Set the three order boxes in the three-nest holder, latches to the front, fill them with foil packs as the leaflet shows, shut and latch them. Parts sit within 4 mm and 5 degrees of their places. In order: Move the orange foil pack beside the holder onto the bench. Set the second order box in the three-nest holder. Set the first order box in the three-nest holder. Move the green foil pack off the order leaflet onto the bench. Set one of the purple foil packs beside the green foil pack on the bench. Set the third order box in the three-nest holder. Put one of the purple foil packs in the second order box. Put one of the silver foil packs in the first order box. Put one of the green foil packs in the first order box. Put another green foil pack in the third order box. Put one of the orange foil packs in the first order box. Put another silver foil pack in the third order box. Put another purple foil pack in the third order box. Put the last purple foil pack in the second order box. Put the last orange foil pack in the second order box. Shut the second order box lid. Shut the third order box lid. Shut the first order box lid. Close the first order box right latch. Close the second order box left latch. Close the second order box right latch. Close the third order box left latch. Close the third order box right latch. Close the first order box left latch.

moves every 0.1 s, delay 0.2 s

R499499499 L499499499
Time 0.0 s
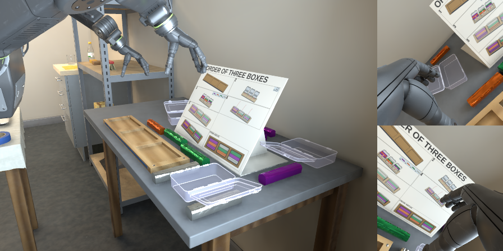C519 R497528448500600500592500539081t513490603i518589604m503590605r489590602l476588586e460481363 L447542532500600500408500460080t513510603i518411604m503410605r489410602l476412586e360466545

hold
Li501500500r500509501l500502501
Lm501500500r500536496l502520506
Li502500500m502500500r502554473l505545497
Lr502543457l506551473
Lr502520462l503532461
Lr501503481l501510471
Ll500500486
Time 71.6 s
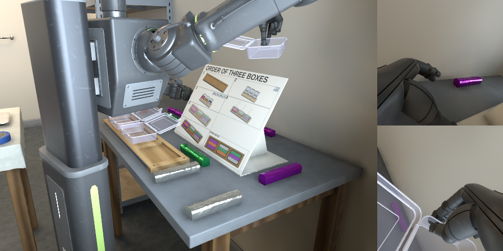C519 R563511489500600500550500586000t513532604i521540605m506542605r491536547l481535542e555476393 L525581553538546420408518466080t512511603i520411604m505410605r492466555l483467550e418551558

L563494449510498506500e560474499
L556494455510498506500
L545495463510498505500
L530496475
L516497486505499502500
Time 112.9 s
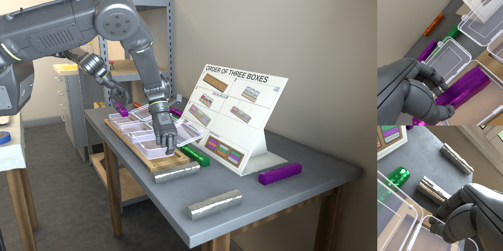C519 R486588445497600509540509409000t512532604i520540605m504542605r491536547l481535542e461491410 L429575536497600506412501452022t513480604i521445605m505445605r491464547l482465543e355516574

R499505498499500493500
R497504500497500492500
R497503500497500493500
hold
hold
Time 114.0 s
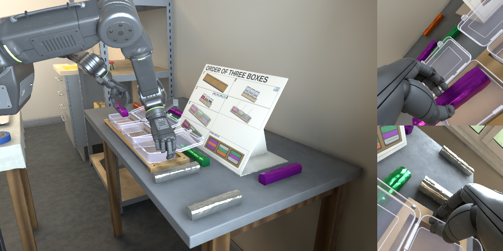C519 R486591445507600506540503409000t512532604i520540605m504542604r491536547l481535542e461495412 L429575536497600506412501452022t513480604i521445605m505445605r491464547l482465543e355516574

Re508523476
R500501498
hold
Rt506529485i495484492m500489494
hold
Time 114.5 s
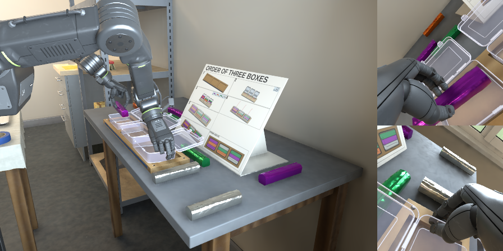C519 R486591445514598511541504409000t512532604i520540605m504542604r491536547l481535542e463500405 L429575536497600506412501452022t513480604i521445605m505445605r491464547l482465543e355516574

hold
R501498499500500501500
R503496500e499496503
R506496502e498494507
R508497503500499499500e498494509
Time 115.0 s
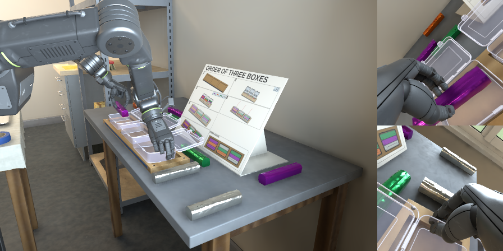C519 R486591445514598511542504409000t512532604i520540605m504542604r491536547l481535542e464500404 L429575536497600506412501452022t513480604i521445605m505445605r491464547l482465543e355516574

R509499504501499498500e498496510
R508501503e499499507
R505504502501500498500e500503504
R502505500
R500504499501500499500
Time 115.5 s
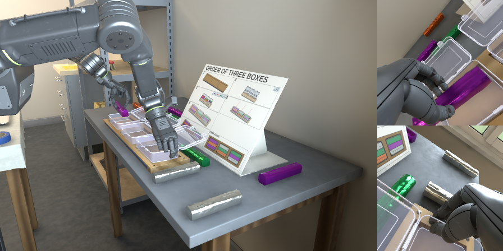C519 R489590447514598511542504409000t512532604i520540605m504542604r491536547l481535542e463498407 L429575537497600506412501452022t513480604i521445605m505445605r491464547l482465543e355516574

hold
hold
hold
Rt502516494i497492496m501494497 L506500501501498502500
R499500499t500501500i500501500m500499500 L511501502502497503500
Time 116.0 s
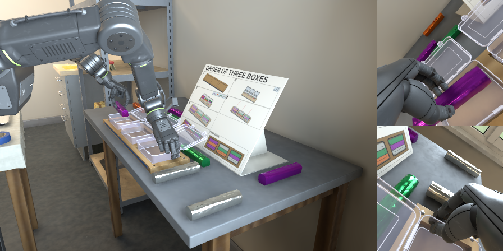C519 R490592447515598512542504410000t512532604i520540605m504542604r491536547l481535542e463499408 L429575536497600506412501452022t513480604i521445605m505445605r491464547l482465543e355516574

R499500499t500499500m500501500 L512500502502497503500
Rt500499499i501501500m499502500 Lt503485496i498507498m500507497
R499497499t501499499i500502500m499503500
R499492499t501498499i500503500m499504500 L500499499
R499482498t501492500i500515501m500511501r500499503l500499503e496483502
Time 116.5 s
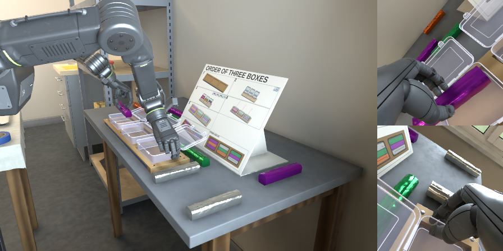C519 R490592447515598512542504410000t512529604i519542605m504542604r491536547l481535542e463499407 L432576537494600508414499450022t514480604i520445605m505445605r491464547l482465543e359516573

R502472495t500488501i501519501m501515501l500499502e493472500
R508466482498499502500t500484501i500519500m501517501r500498506l500499504 Lt500485496m499506498
R516465466497498504500t500483500i500517499m501518500r500500503l501498503
R524470448496498505500t500487500i500512499m501514500r500500503l501498503
R529477436496498506500t500494500r500500502l501499503e494483449
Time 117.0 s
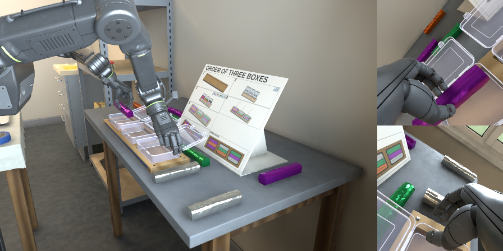C519 R490585446515598512543504410029t512518604i520560606m504559605r491535550l481534545e461492406 L432576538494600508414499450022t515480604i520445605m505445605r491464547l482465543e360516573

R531484429496498505500i500503500e494492446
R532490427496498505500r500500502e493498447
R532495426495498505500r500500501l500500501e493505449
R533498426495498505500e493511453 Lt499485496
R532503427495497505500r500499501e493515457
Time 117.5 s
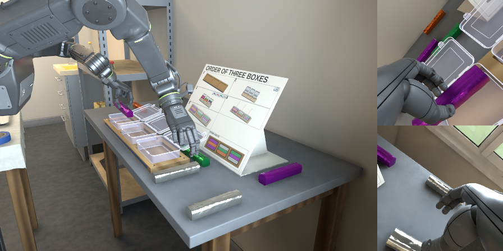C519 R501576422508599507545503411054t512506605i520572605m505572605r491534554l482533549e459486387 L432576537494600508414499450022t514479604i519445605m504445605r491464547l482465543e360516573

R530506431495497505500e494519463
R525508442495498504500e496519473
R518508456496499503500
R511505473497499502500
hold
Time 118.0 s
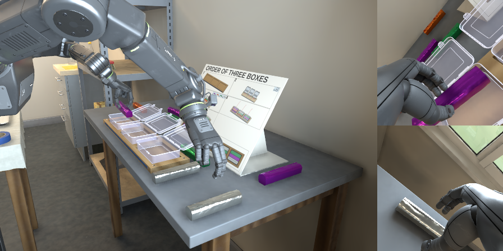C519 R514577394500600501548501412054t512506605i520573605m505572605r491534556l482533550e456491369 L432576537494600508414499450022t513479604i519445605m504445605r491464547l482465543e360516573

hold
hold
hold
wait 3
R499499501 L498500501
hold
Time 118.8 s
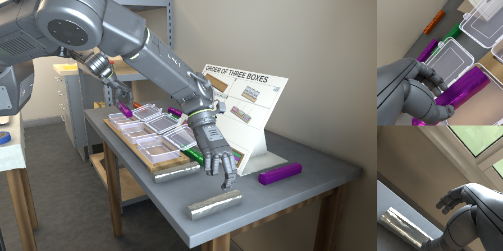C519 R517578387498600499549500413054t512506605i520573605m505572605r491534556l482533550e456494367 L432576537494600508414499450022t513479604i519445605m504445605r491464547l482465543e360516573

hold
hold
hold
R496516500501499499500t500505500i500495500m501495500e503514497 L500506499500501500500
R494532500501499498500e504527494 L500512498500502500500
R494541499501499498500i500495500m500495500e504533493 L500515498
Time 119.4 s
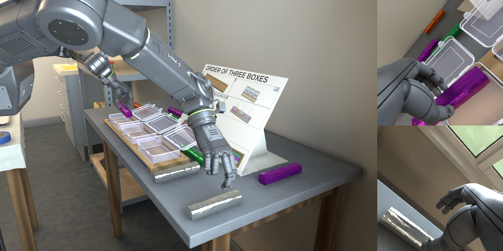C519 R517578388498600499549500413054t512506605i520572605m505572605r491534556l482533550e456494367 L432576538494600508414499450022t513479604i519445605m504445605r491464547l482465543e359516573

R497537499t500504500i500495500m500495500e505531498 L500514498
R498524499t500504500i500495500m500495500e503519500 L501510497
Rt500504500i500495500m500495500 L501507495499500499500
R498504500t500504500i500495500m500495500 L500506497496500498500
Rt500504500i500495500m500495500 L499507499493500496500
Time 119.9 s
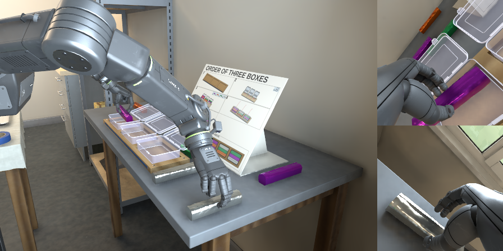C519 R516591388500600500550500413038t512513605i520564605m505564605r491534556l482533550e458504366 L433581537494600508413499451022t513479604i519445605m504445605r491464547l482465543e361518573

Rt500504500i500495500m500495500 L498511502493500496500
Rt500505500i500495500m500495500 L498514502495500497500
Rt500505500i500495500m500495500 L498516501497500498500
R500498500t500500499i500495500m500495500 L498516501
R500489500t500505499i500498499m500498499r500500499 L498512501
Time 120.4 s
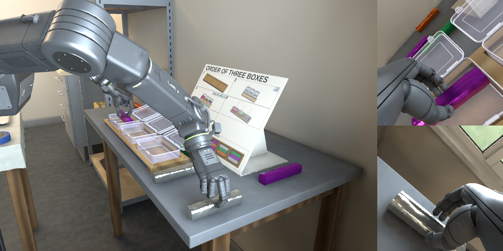C519 R515592388500600500550500413026t513518605i520557605m505557606r491534556l482533550e458504366 L433585537498600501413499451022t512479604i519445605m504445605r491464547l482465543e358519573

R499479500t501512498i499497499m500496498r500500498l500501498
R499471499t502518496i499496498m500495497r500500497l501500498
R499471499i499494498l501500498
R499479499i499492498m499492497r500500498l501500498
Ri499491498r500500498
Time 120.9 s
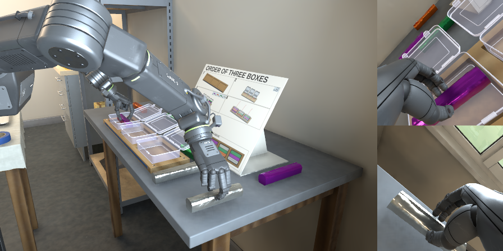C519 R515586388500600500550500413023t513521604i520556605m506556605r491534553l482533548e457502364 L433589537499600500413499451022t512479604i519445605m504445605r491464547l482465543e358521573

Rt501514496r500500498l500500498
R499498500
Rt501515496r500500498l500500498
L499499499
hold
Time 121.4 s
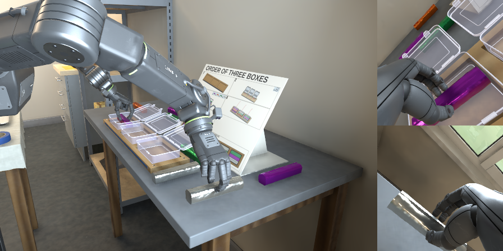C519 R515582388500600500550500413022t513520604i520555605m505555605r492533551l482533546e456500363 L433589537499600500413499451022t512479604i519445605m504445605r491464547l482465543e358521573

R498499502r500501498l500501499 Lt500489498i500505499m500505499
R493495511500495500500 L499500500t500496500i500502500m500502500
R486491525501490499500e500492503 Lt500501500i500499500m500499500
R476486542501483499500e500486506 L499501500t500501500i500499500
R468483555501478499500e501483510 L499500500t500501499i500498499m500498499
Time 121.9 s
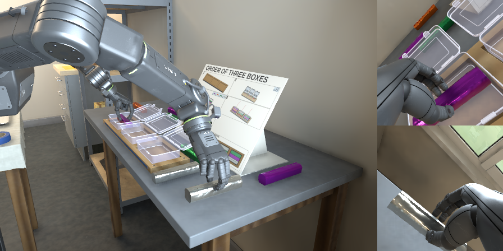C519 R515581389500600500552500414022t513520604i520555605m505555605r492534548l482534544e456500363 L433589537499600500413499451024t512480605i520444605m504444606r491464547l482465543e358521573

R463482563501475499500e502483514 L499497500t500502500i500498500m500498500
R461483567501473499500e504484519 L500492500t500505500i500494500m500493500r500501501l500500501
R460485569501472499500e506486524 L500482500t501510500i500489500m500488500r500500503l500501503
R460488570501472500500e508488529 L503472500t501511500i500487500m501487500r500501503
R459490571502472500500e509490534 L514463504r500503504l501501504
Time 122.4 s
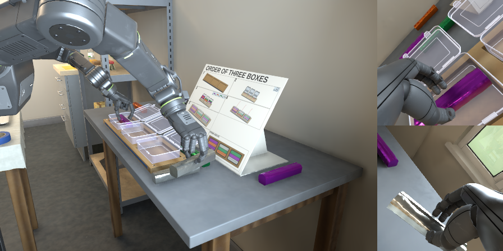C519 R502575412502600501575499434022t513520604i520555605m505555605r492534548l482534544e456494366 L433588537499600500413499451033t512485605i520439605m504438606r491465548l481465543e358521573

R459492571502473500500e509491538 L528458508r500502503l500500503
R459494571502473500500e509493542 L545461513500499500500t500501500r500501503e529484498
R460496571502473500500e508495545 L558467517e540485496
R460497572502472500500t500515496r500501499l500501499e507498547 L568476520r500500502l501500501e548488492
R459499572502472500500e505499550 L572485521500499499500e552492489
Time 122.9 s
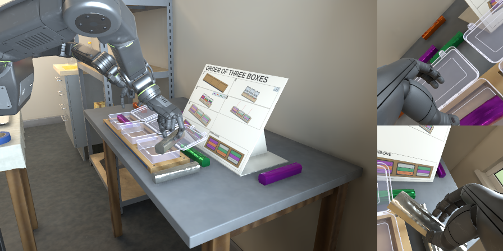C519 R487571440502600503594499467022t513520604i520555605m505555605r492534548l482534544e459489380 L442574540498600500413498451054t513494604i520428605m505427606r491467553l481466548e360516573

R459500571502472501500e503502550 L574494521e554497485
R459501571502472501500e501503551 L573502521501498498500r500499501l500501501e555501481
R459503571503471501500e498506552 L571511521e555507478
R459504571503470501500r500501499e496507551 L566519519e552511476
R460507570503469501500e496513547 L553522516501499498500
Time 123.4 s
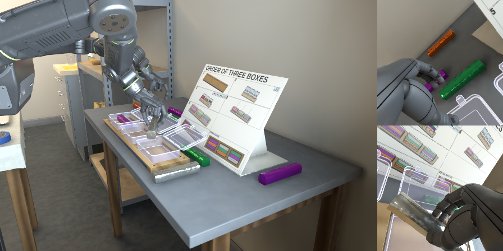C519 R471572469500600505600500504022t512520604i520555605m505555605r492535547l482535543e461489400 L471570549498600499414498449054t513494605i520428605m505427606r492466555l482467549e380513569

R462508567503469501500e499524538 L538521511
R467507556503473500500e500525529 L522515506
R475506542502479500500
R484503525502487500500
hold
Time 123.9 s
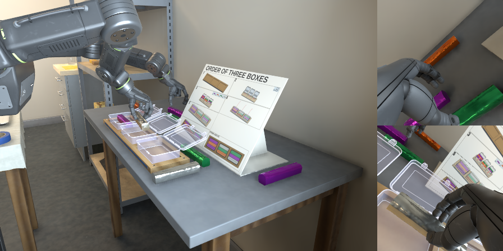C519 R456574495497600506591500543022t512520604i520555605m505555605r492536547l482535543e460494418 L489578554499600499414499449054t513494605i520428605m505427606r492466555l482467550e396517561

hold
hold
hold
hold
hold
hold
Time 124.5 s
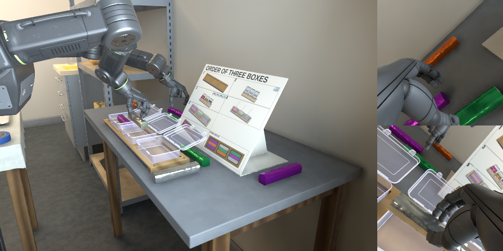C519 R454575500496600508587500550022t512520604i520555605m505555605r492536547l482535543e459497421 L489578554500600500414500449054t513494605i520428605m505427606r492466555l482467550e397517560

L499498498
R500500498
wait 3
R499506498501500501500 L493515496500501500500t500497500i500503500m500503500
R499512498502501501500 L488530493500502500500t500495500i500505500m500505500
R499515498 L487540493t500495500i500505500m500505500
R500514498e504518498 L492538495t500495500i500505500m500505500
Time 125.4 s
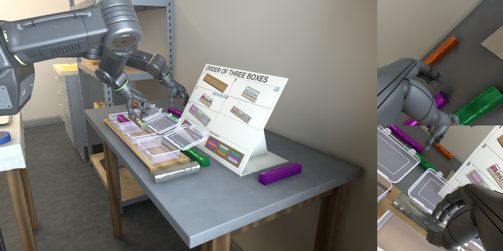C519 R454576499496600508587500550022t512520604i520555605m505555605r492536547l482535543e459497421 L489580554500600500414500449051t513493605i520429605m505429606r492466555l482467550e397518561

R501510496e505519494 L496526497t500496500i500505500m500506500
R502507494e504516494 Lt500496500i500505500m500506500
R501506495497500498500e501510501 Lt500496500i500505500m500506500
R500507498494500496500 Lt500496500i500505500m500506500
R498511501493500496500 Lt500496500i500505500m500506500
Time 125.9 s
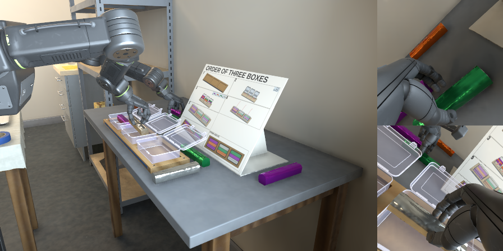C519 R454581499495599509587500549022t512520604i520555605m505555605r492536547l482535543e461504420 L486592553500600500413500450036t513486605i520437605m505438606r492466555l482467550e396524560

R498514502495500497500 Lt500496500i500505500m500506500
R498516501497500498500 Lt500496500i500505500m500506500
R499515500 L499497498t499500500i500505500m500501499
R498511499 L499488498t500499500i500501500m500502499
L499478499t500492498i500502499m500504498
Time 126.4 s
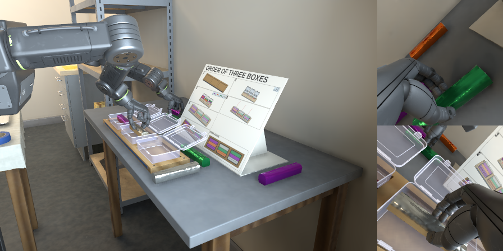C519 R454586499499600502587499549022t512520604i520555605m505555605r492536547l482535543e460507424 L486592553500600500413500450025t513482605i520444605m505445606r492466555l482467550e396524560

R499502499 L500471499t501485497i499503499m500507498r500500497l501500498
L500471499t502482496i499506498m500508497
L500478498t501484496i499507498m499509497e500489501
Rt502515497m500493498 Li499508498m499510497r500500498l501500498e501492500
Lr500500498
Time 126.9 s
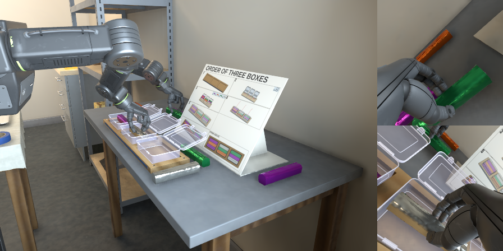C519 R454589499500600502587499549022t512520604i520555605m505555605r492536547l482535543e460509425 L486584553500600500413500450022t513480604i520445605m506445606r492466553l482467548e395521561

Lr500500498l500500498
hold
Lm500508496r500500498l500500498
Rt501508498i500496499m500496499 L499499499
R499500499t500500499i500499500m500499500
Rt500499500i500501500m500501500 Lr500499498l500499499
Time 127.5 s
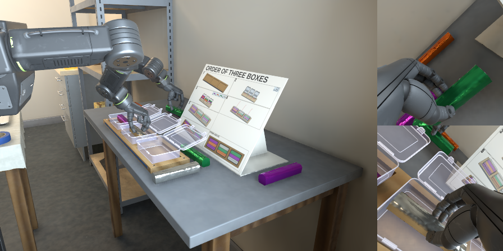C519 R454589499500600502587499549022t512520605i520555605m505555605r492536547l482535543e460509425 L486582553500600500413500450022t513480604i519446605m505446606r492466550l482467545e395519562

Rt500499500i500502500m500502500
R500498499t500499500i500503500m500503500
R500495499t500498500i500503500m500503500
R500487498t500493500i500508500m500508500r500499503l500499503
R501475497t501489500i500513500m500513500e500482495
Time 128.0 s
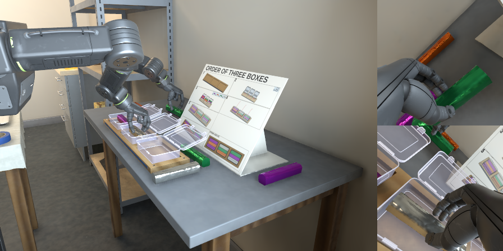C519 R454589499500600502587499549027t512518605i520557605m505557606r492536547l482535543e460509425 L486582553500600500413500450022t513480604i519446605m505446605r492465548l482466544e395519562

R510467490i500512500m500512500r500498506l501499505e503474483 L497492496
R524464477r500499503e506472468 L493480490501500500500
R541468463l500500502e509475450 L486465480502501501500
R552475452t500499500r500500502l500500501e509481439 L478454468503502502500
R560483446499500500500l500500501e506486437 L470452456503502503500
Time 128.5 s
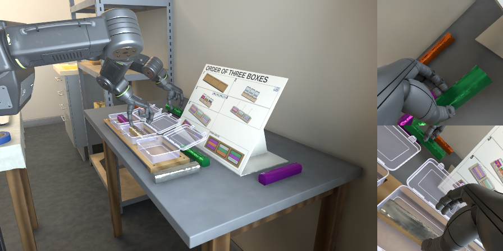C519 R457580497500600502587499549052t513507605i520571606m505572606r492534552l482534547e461502420 L486580552500600500413500450022t513480604i519446605m505446605r492465548l482466544e394518562

R563489444e503492438 L462457446503502503500e494474503
R564495443r500500502l500500501e500496441 L457468439502502503500e500466497
R564499443e498500446 L454481434502502503500e507457490
R563504443499500500500l500499501e496504452 L453494432e515452482
R562508444e496512457 L453506431502501503500e524450473
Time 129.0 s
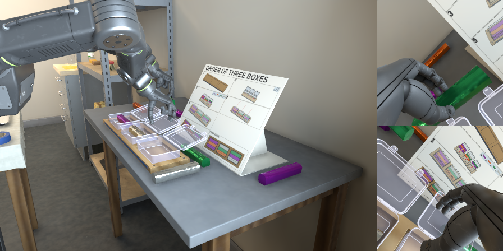C519 R480573477500600501587500549054t513506605i520572605m505572606r492534554l482534549e463496396 L474564536498600504412500452022t513480604i519446605m505446605r492465548l482466544e391508564

R556511450e497519464 L455517434e533454462
R545513459 L459528437e540466456
R530511471 L466532446e541477454
R516506484 L474531457500500502500e536490461
L483522472e526498471
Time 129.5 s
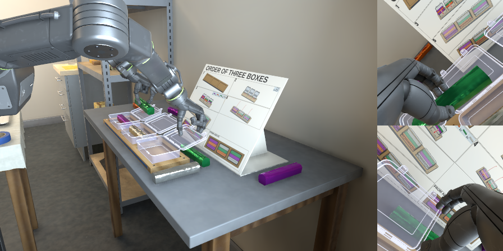C519 R504576456499600500587501550054t513506605i520572605m505572606r492534555l482533550e462501379 L457566509496600506412499453022t513480604i519446605m505446605r492465548l482466544e400490554

L490513485
hold
L497501498
hold
hold
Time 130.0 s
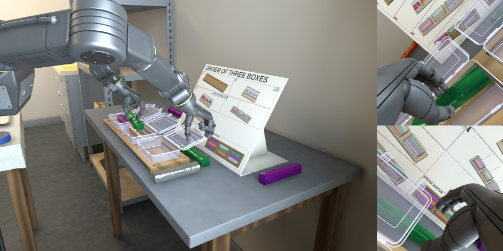C519 R508578452499600500587500549054t513506605i520572605m505572606r492534555l482533550e461502377 L450575497494600506412498453022t513480604i519446605m505446605r492465548l482466544e410488543

hold
hold
R499499501 L499500501
hold
R498499501 Lt500484496m499508498r500499499l500499499
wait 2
R499499500
hold
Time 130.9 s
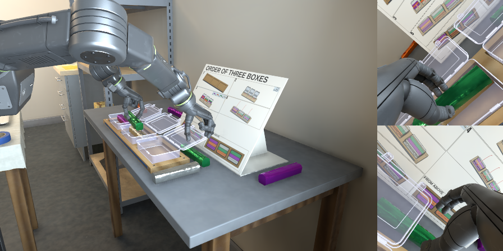C519 R508578453500600500587500549054t513506605i520572605m505572606r492534555l482533550e461502377 L450575497494600506412498453022t513480604i519446605m505446606r492465547l482465543e410488543

R499502500t500503500i500498500m500497500 L498500500
R500516500t500505500i500496500m500495500 L494505497501500501500e505497492
R500531500500501500500i500496500m500494500 L489510494501499501500e510495484
R500539500t500504500i500495500m500494500 L489514493e512498483
R500537500t500504500i500495500m500494500 L492514495501499501500
R499525500t500504500i500495500m500494500 L497511495
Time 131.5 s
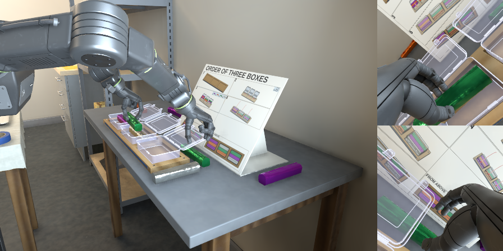C519 R508582453499600500587500549046t513510605i520569605m505568606r492534555l482533550e462504378 L449577497494600507412497453022t512480604i519446605m505446606r492465547l482465543e411488541

Rt500504500i500495500m500494500 L500509495499500500500
R498504500t500504500i500495500m500494500 L500508497496500498500
Rt500504500i500494500m500494500 L499508500493500496500
Rt500505500i500494500m500494500 L499510503493500496500
Rt500505500i500494500m500494499 L501511505
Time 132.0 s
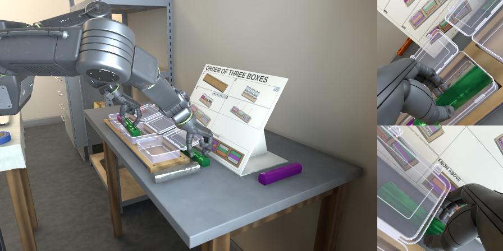C519 R508592453499600500587500549032t513515605i520561606m505559606r492534555l482533550e463510380 L448581494493600506412497453022t512480604i519446605m505446606r492465547l482465543e415490538

Rt499500500i500494500m500499499 L506509507e497513509
R500499499i500494500 L511505509499500499500e496510509
R501497496t500507499i500498499m500496499 L514502510
R504496491t501514497i499497498m500493498r500500498l501500498 L515500510
R508496484t502520495i499495497m499491497e497503488 L512500508
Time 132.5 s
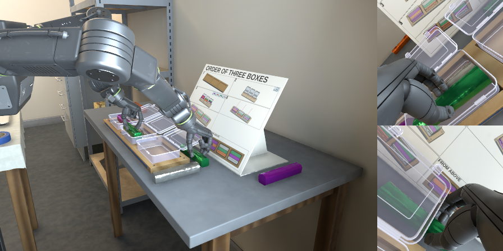C519 R508592453499600500587500549026t513516605i520554606m505555605r492534555l482533550e463511380 L449585496496600500412497453022t512480604i519446605m505446606r492465547l482465543e413494542

R511497477i499493498r500500497e496506484
R513498473t501516496l501500498e495506482 L502500501
R515498471i499492498m500491496r500500498
R515499471r500500498l500500498
R515498472
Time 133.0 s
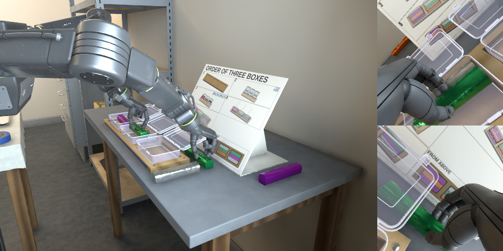C519 R512591446499600500587500549022t513519604i520554605m505554606r492534552l483533548e462511375 L454586499497600500412497453022t512480604i519446605m505446606r492465547l482465543e412495544

R514493473r500500498l500500498
R512486477
R508479482r499500498l500501498e495497487
R505476488
R502481493
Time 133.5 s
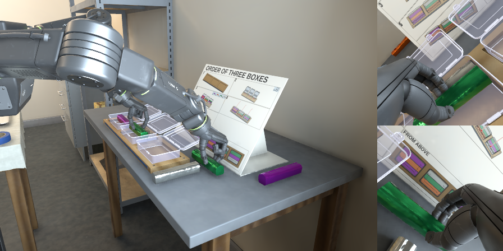C519 R518589435499600500587500549022t513519604i520554605m506553605r492533550l483533545e459511368 L454586499497600500412497453022t512480604i519446605m505446606r492465547l482465543e412495544

Rr500501499l500501499
hold
hold
hold
R488491494r500501499l500501500 L499500500t501492498i500504499m500504498
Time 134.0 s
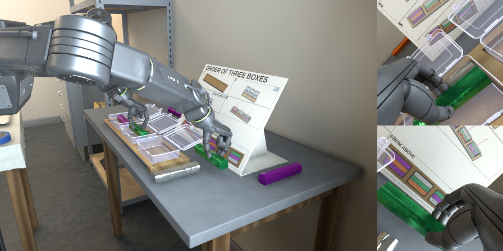C519 R520583432499600500587500549022t513519604i520554605m506553605r492534548l482534543e458509365 L454586499497600500412497453022t512480604i519446605m505446606r492465547l482465543e412495544

R477483488 L499501500t500501500i500501500m500501500
R460473484501500500500 Li500499500m500499500
R448467486502500501500 L498499500t500501500i500498500m500498500
R441466503502500502500 L498496500t500501500i500497500m500497500
R440471523502500503500e492490490 L499492501t500502500i500497500m500497500
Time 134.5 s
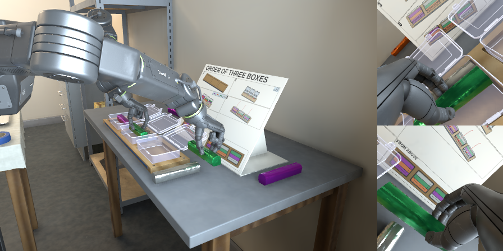C519 R512578429500600501587500549022t513519604i520554605m506553605r492535547l482535543e455508359 L454586499497600500412497453026t512483605i520445605m505445606r492465547l482465543e412495544

R445481545502499503500e508490514 L499482503t500507500i500491500m500490499r500500502l500501503
R451491559503499503500e519492531 L499473507t500512500i500487500m500485499r500501503
R456502565503499503500e525496542 L496470524i500487500r500501506l500501505
R459510562503500503500e526503547 L493474543t500505500e458492537
R464516548503500502500e520508540 L490481562500499499500i500497500e441510554
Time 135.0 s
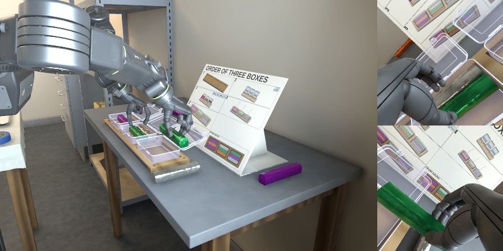C519 R491570441497600504587501549022t513519604i520554605m506553605r492535547l482535543e452504355 L454580500497600500412497453047t512491605i520433606m505431606r492465549l482466545e410492545

R471517533503500502500 L488487573r500500502l500500501e429526559
R481513517 L487492579r500501502l501501502e421538556
R490507507 L487495580e419542546
L486496581e421542534
L486498582501499499500
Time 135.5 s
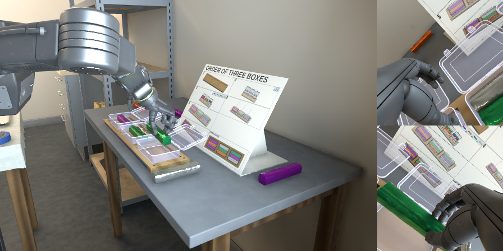C519 R479575457494600507587501549022t513519604i520554605m506553605r492535547l482535543e460506369 L450574525498600499412498453054t512494605i520428606m505427605r492466555l482467549e388495564

R499500499 L486499583
L487500582
L487501581501499499500
L487502580
L487504580
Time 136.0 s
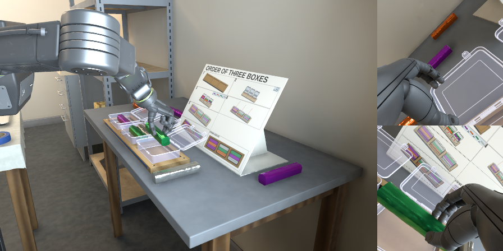C519 R479576457494600508587501549022t513519604i520554605m506553605r492535547l482535543e460507370 L445573558498600499412498452054t512494605i520428606m505427605r492467555l482467550e359508573

L487505580501499499500
L487507579
L488508575
L490509563501499499500
L493507547
